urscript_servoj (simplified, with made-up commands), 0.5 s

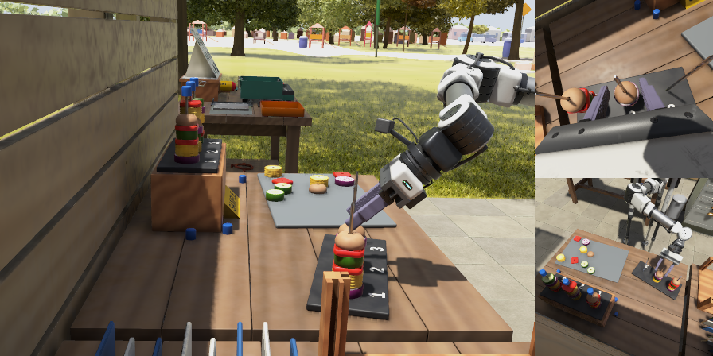R joints 38 101 -98 95 -125 81 94, 908 5 105, 61 -36 -71, -51 -86 0, 53. Torso joints 570. Base. Camera 1359 780 403, -34 -90 -26, -94 34 3
servoj([0.6548, 1.7615, -1.7177, 1.6519, -2.1872, 1.4129, 1.6338])
rq_move(133)
set_torso([0.570])
set_base([0.000, 0.000, 0.0000])

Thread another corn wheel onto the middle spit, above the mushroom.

servoj([0.7019, 1.7941, -1.6832, 1.8117, -2.1667, 1.4918, 1.7129])
rq_move(126)
